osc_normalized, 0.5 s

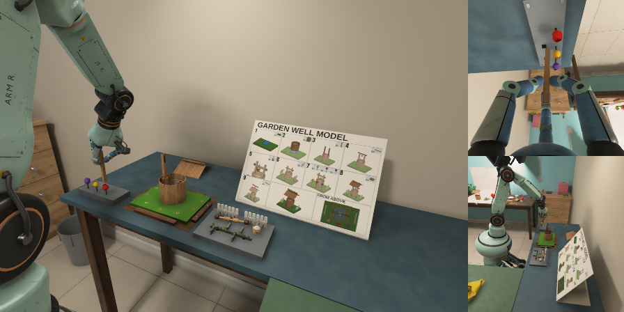R 362 249 140, 8 48 -87, -79 57 24, 17, tips 0 -12 147, 11 8 146, -21 12 147. Base. Camera -148 -398 454, 87 31 -37, 35 -94 4

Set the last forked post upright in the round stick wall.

[-0.152, -0.398, 0.388, 0.000, 0.006, -0.545, 0.97, 0.000, 0.000, 0.000, 0.000, 0.000, 0.000, 0.000, 0.000, 0.000, 0.000, 0.000, 0.000]
